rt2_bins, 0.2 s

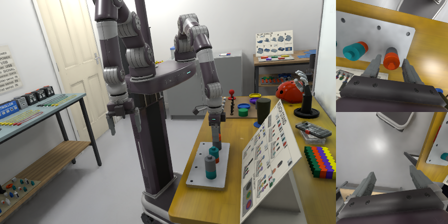R 174 -445 982, 0 -1 -100, 78 62 0, 94. L 387 -100 829, 1 0 -100, -34 94 0, 58. Base. Camera 850 -964 1364, -61 70 -37, 79 60 -13

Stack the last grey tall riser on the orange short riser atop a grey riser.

0 128 128 128 128 128 128 0 128 133 150 128 128 128 96 128 128 128
